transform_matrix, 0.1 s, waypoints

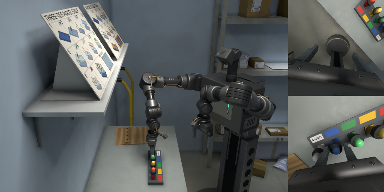R 500 -186 80, 0 0 -100, 64 77 0, 47. L 368 117 286, 0 0 -100, 0 -100 0, 110. Base. Camera 1267 1041 1060, -46 -80 -37, -87 50 -1
right matrix: -0.772 0.636 0.004 0.500 0.636 0.772 0.001 -0.186 -0.002 0.004 -1.000 0.080; gripper: 0.047
left matrix: 1.000 0.001 0.000 0.368 0.001 -1.000 0.000 0.117 0.000 0.000 -1.000 0.286; gripper: 0.110
base: 0.000 0.000 0.000

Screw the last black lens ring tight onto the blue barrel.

right matrix: -0.784 0.621 0.003 0.500 0.621 0.784 0.002 -0.186 -0.001 0.003 -1.000 0.080
left matrix: 1.000 0.001 0.000 0.369 0.001 -1.000 0.000 0.117 0.000 0.000 -1.000 0.286
base: 0.000 0.000 -0.001
